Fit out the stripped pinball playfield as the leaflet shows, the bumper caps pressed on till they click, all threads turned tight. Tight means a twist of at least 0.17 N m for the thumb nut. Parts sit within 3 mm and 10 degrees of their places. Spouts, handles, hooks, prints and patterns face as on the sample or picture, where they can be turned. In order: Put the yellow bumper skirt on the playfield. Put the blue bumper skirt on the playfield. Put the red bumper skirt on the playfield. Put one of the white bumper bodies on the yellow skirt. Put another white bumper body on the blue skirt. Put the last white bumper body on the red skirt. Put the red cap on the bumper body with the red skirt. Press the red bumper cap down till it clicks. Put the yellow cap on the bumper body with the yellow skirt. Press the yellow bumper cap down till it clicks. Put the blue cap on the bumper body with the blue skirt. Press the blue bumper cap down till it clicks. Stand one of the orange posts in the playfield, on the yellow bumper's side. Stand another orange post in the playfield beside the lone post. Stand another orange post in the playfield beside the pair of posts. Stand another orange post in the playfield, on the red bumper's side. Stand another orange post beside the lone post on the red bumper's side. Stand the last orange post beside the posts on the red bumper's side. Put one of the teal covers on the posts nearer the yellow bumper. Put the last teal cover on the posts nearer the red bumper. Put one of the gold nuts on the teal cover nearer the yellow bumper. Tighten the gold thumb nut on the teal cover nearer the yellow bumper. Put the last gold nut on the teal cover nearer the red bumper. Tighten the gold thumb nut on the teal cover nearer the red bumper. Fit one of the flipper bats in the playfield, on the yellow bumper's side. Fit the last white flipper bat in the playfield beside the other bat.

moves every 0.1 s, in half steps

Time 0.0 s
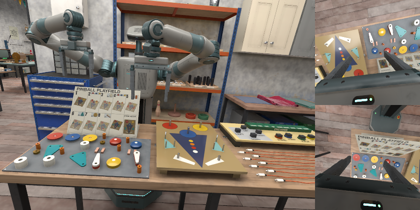C518 R399533458500600500600500498128e326482499 L495545411500600500400500502128e564491458

R501498501 L501498501
hold
L501494501
R502500504e500496494 L502488504e497494497
Re498492496 L502482504e497486497
Re497488494 L502476504e499478499
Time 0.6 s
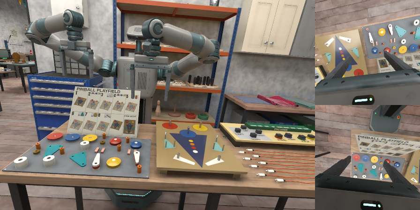C518 R399533458500600500600500498128e326481499 L495544411500600500400500502128e564490458

Re495486493 L503472503e497474497
R501500501e497482492 L501466501e497470497
Re495480490 L501460501e497464497
Re495476490 L501456501e497460497
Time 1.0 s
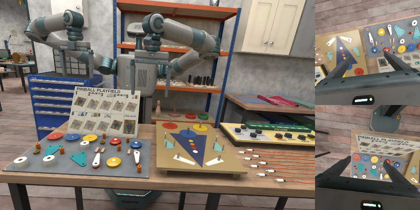C518 R398534458500600500600500498128e325479499 L495539411500600500400500502128e564485458

Re495474490 L500450503e497454497
Re494472489 L500446503e497450497
Re494470489 L502442504e497448497
Re494468489 L503440503e497446497
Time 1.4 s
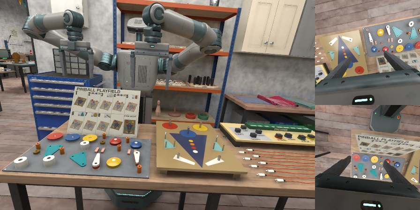C518 R399534457500600500600500498128e324474498 L495531411500600500400500502128e564477458

Re494468489 L503438503e497444497
Re494468489 L501436501e497442497
Re495468487 L501436501e496440499
Re495468487 L500436503e496442499
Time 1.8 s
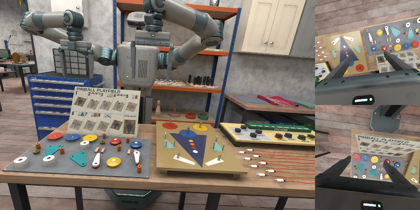C518 R398534458500600500600500498128e323469496 L495523411500600500400500502128e564468458

Re498468487 L500436503e496442499
Re498470487 L502436504e496444499
Re498470487 L503438503e496446499
Re498472487 L503440503e497448497
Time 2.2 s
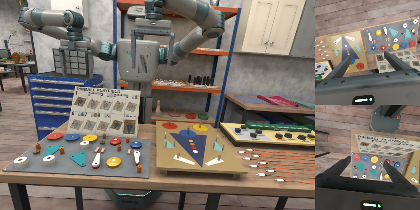C518 R398534458500600500600500498128e322464495 L495513411500600500400500502128e564458459

Re498470487 L501444501e497448497
Re498470487 L501448501e498448496
Re498470487 L501452501e498450496
R503496503e499474489 L503456503e498456496
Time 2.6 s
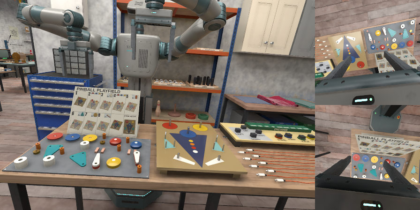C518 R398534457500600500600500498128e322459493 L495505410500600500400500502128e564450459

Re501478490 L502462504e497464497
Re501484493 L502466504e497472497
Re501488493 L502472504e497478497
L502478504e497482497
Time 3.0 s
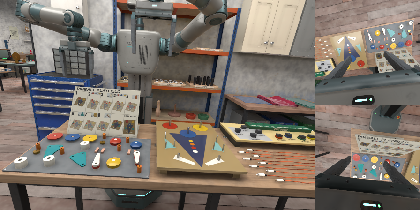C518 R399534458500600500600500498128e322456492 L495499411500600500400500502128e564445458

R500496503 L503484503
hold
hold
hold
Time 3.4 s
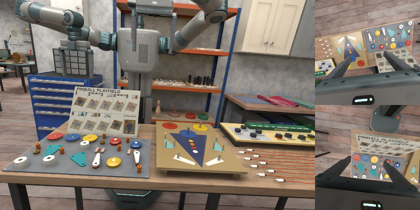C518 R398534458500600500600500498128e322455492 L495497411500600500400500502128e564443458

hold
B500502505
L500498503 B501506516
B502511531
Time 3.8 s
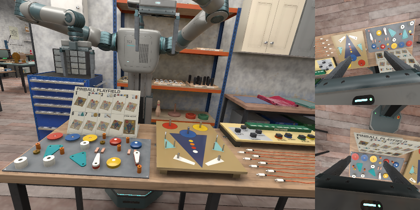C518 R402534456501600500600499501128e324455489 L500497411501600500400501499128e567443460

R510496501 B503516545
B504521557
B505525566
B505527572
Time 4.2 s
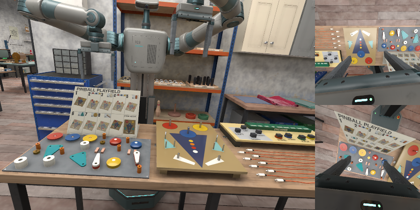C518 R434534444500600500598500518128e347455466 L537497418500600500402500482128e592443476

B504527574
B503527574
B503526571
B504523565
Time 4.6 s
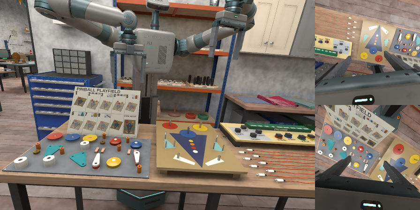C518 R467533439500600500593500536128e383455442 L574497433500600500407500464128e620443504

B504519555
B503515543
B502510528
B501505513
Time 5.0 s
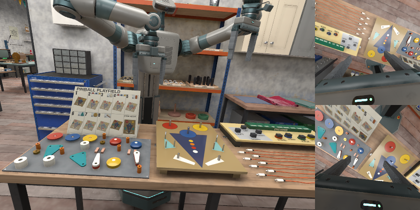C518 R492533440499600500588500548128e407455431 L599497447499600500412499452128e634443523

hold
hold
hold
hold
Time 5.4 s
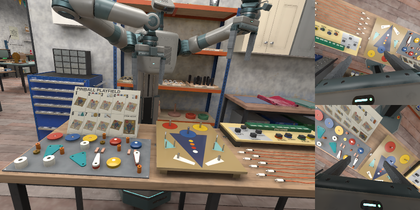C518 R491533439500600500587500549128e408455430 L598497447500600500413500451128e635443524

hold
hold
hold
hold
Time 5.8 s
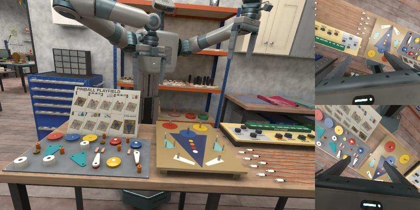C518 R492533439500600500587500549128e408455430 L599497447500600500413500451128e635443524

hold
hold
hold
hold
Re503516494
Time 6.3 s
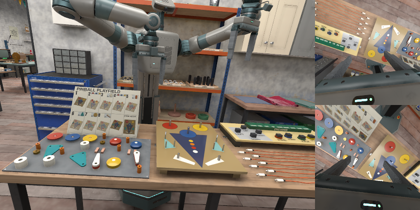C518 R492533439500600500587500549128e408455430 L599497447500600500413500451128e635443524

Re501536490
Re501550487
Re501558487
Re504560487
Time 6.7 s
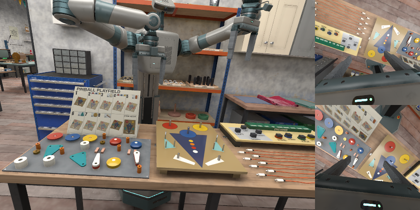C518 R492533439500600500587500549128e408461429 L599497447500600500413500451128e635443524

Re505558488
Re505560488
Re507556490
hold
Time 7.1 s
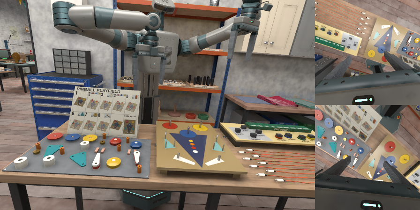C518 R492533439500600500587500549128e408470428 L599497447500600500413500451128e635443524

hold
hold
hold
hold
R485510502500506500460 L515488511
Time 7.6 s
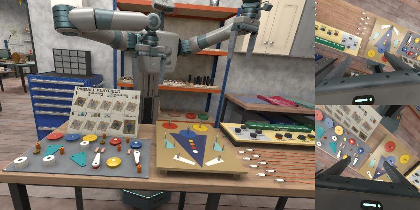C518 R492533439500600500587500549128e408472427 L599497447500600500413500451128e635443524

R466526502500512500460 L532478521
R439548499500524500460 L557458535
R415566499500532500488 L576446547
R398580497500540500500 L591436555
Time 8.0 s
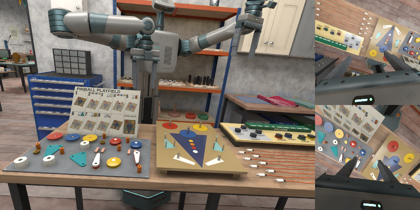C518 R485539439500600500592500540082e400476431 L605492451500600500413500451128e638442529

R388590498500544500500 L592436553e527480557
R385592496499546501500 L577446546e517472550
R382594496499546501500 L558460534e506468538
R381594495499546501500 L537474522e500474524
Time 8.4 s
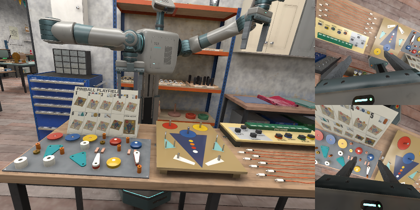C518 R467554438500600500599500517082e382483442 L618484458500600500413500451128e641438538

R381594495500546500500 L520484513
R381594495500546500500 L509492508
R382594496499546501500
R384594497499544501500
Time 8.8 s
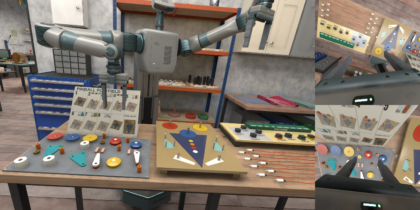C518 R449569436500600501600500492082e368486456 L620482459500600500413500451128e641436540

R387592497499544501500
R392590497499542501500
R398588497499540501500
R409586496499538501500
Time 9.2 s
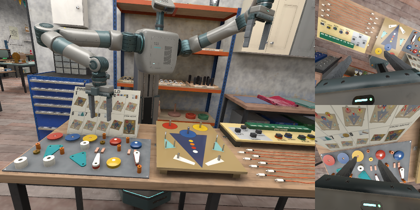C518 R432583435500600501595500470082e360485467 L620482459500600500413500451128e641436540

R421584498497536500500
R436580499497532500500
R452574500499528501500
R470560500500520500500
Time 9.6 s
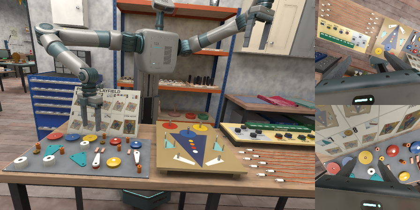C518 R421596434500600500588500453082e358485471 L620482459500600500413500451128e641436540

R486546501
R494528503
R499516504
hold
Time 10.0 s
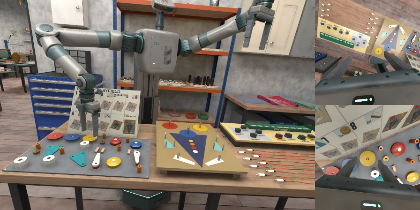C518 R419603434500600501586500449082e359486469 L620482459500600500413500451128e641436540

hold
hold
R501498501
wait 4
R502496504 L502498507
hold
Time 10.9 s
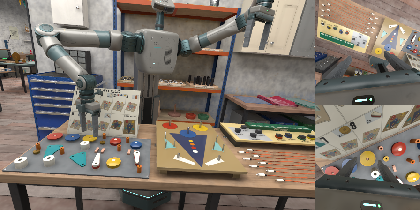C518 R419603434500600500586500449082e359486469 L620482459500600500413500451128e641436540

L502496507
hold
R500496503
hold
hold
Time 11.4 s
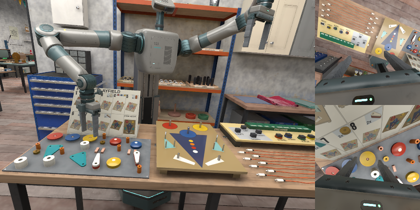C518 R419603434500600500586500449082e359486469 L620482460500600500413500451128e641436540

R501512501
R501526501
R501538501499500501500 L502500504
R501538501
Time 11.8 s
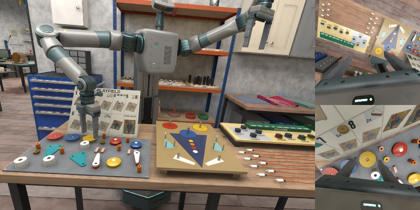C518 R419606434500600500586500449082e360487468 L620482460500600500413500451128e641436540

R500530503
R500520503
hold
hold
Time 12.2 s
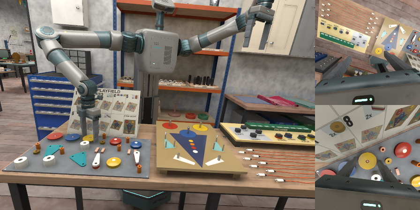C518 R419610434499600500586500449082e361489466 L621482460500600500413500451128e641436540

hold
hold
R500498503500500500460
R500498503500500500460
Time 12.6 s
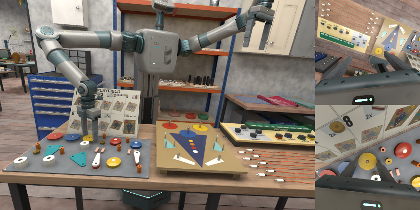C518 R419610434499600500586500449069e361489466 L621482460500600500413500451128e641436540

R500498503499500499460
R500498503499500499490
R500494503500500500490
R501476501500500500490
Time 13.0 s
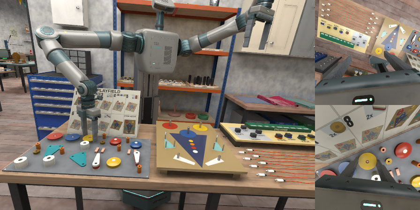C518 R419610434500600500586500449069e361489466 L621482460500600500413500451128e641436540

R504454501
R513424504
R526406507
R550398510
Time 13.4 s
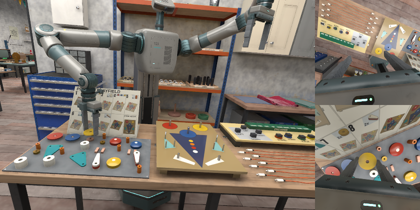C518 R421601434500600499586500449069e359486469 L620482460500600500413500451128e641436540

R573404515
R600422518
R620440522
R636458523e570526404
